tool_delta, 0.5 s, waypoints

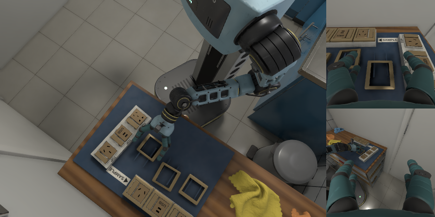R -240 579 606, -8 49 -87, -100 -5 7, 112, tips 19 -66 131, 19 66 131, -19 66 131, -19 -66 131. L -38 903 107, -50 53 -68, -80 0 60, 98, tips 19 57 131, 19 -57 131, -19 -57 131, -19 57 131. Base. Camera 987, 2 96 27, 100 -2 0

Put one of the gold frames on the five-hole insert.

R500500500500500500500 L478500514500498502499t500500500i500500500m500500500r500501500 B500500500
